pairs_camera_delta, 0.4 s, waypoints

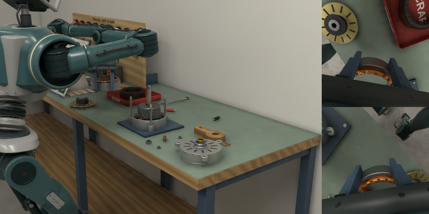R -238 -86 1746, 1 97 24, -100 2 -3, 57. L -241 -129 1873, 1 94 33, 100 -2 1, 57. Base. Camera 1412, 0 -96 -29

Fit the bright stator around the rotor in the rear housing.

R: position x=+30 y=-52 z=-37 rotation rx=+2.8 ry=+0.4 rz=+0.5 grip=-1 | L: position x=+30 y=-33 z=-62 rotation rx=-2.3 ry=+1.1 rz=+0.3 grip=-1 | base forward=+0 left=+0 turn_left=+0.0
